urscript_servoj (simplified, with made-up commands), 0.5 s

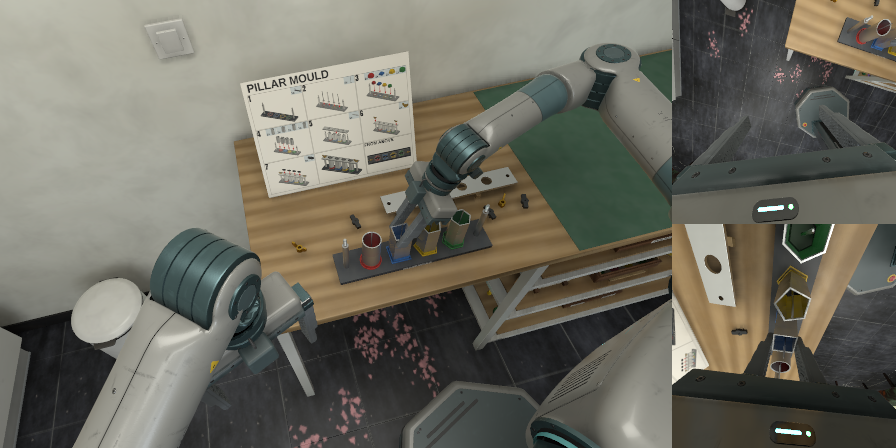R joints 88 34 -93 121 -101 67 22, 536 -31 100, 15 34 -93, -92 40 0, 38. L joints 112 68 -76 126 -61 112 -115, 402 359 330, 0 0 -100, 0 -100 0, 128. Torso joints 705. Base. Camera 206 358 897, 46 -31 -83, -61 -79 -5
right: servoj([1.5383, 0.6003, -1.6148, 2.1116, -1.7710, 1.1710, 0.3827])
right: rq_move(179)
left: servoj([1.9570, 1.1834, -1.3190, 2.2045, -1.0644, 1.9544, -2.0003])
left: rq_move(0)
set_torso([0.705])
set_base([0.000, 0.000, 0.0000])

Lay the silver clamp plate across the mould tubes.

right: servoj([1.5486, 0.6013, -1.6081, 2.1141, -1.7570, 1.1787, 0.3825])
right: rq_move(149)
set_base([0.000, 0.000, -0.0001])
